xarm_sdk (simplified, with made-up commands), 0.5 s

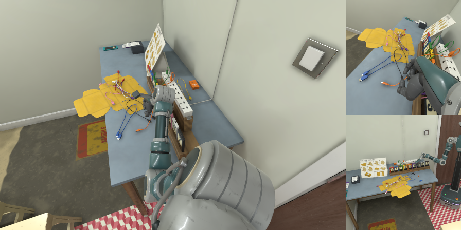R 452 -513 940, 26 22 -94, 65 -76 0, 8, tips 17 31 106, 18 64 107, 7 44 74, -10 40 66, -21 39 60. Base. Head -64 47. Camera 87 -76 1514, 29 -61 -73, -90 -43 0
arm.set_servo_cartesian([451.5, -512.6, 940.0, -179.8, -20.0, 40.6])
arm.set_gripper_position(69)
arm.move_thumb(17.5, 30.9, 106.3)
arm.move_index(18.1, 63.5, 107.4)
arm.move_middle(6.6, 43.7, 74.5)
arm.move_ring(-9.7, 40.5, 65.8)
arm.move_little(-21.2, 39.1, 59.7)
base.move(0.0, 0.0, 0.0)
head.move(-64.3, 47.0)

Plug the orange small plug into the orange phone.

arm.set_servo_cartesian([448.6, -514.2, 852.0, -179.9, -20.0, 40.6])
arm.set_gripper_position(65)
arm.move_thumb(17.5, 30.8, 106.3)
arm.move_index(17.6, 63.1, 107.6)
arm.move_middle(6.5, 43.6, 74.1)
arm.move_ring(-9.7, 40.5, 66.0)
arm.move_little(-20.6, 39.3, 59.7)
base.move(0.0, 0.1, 0.0)
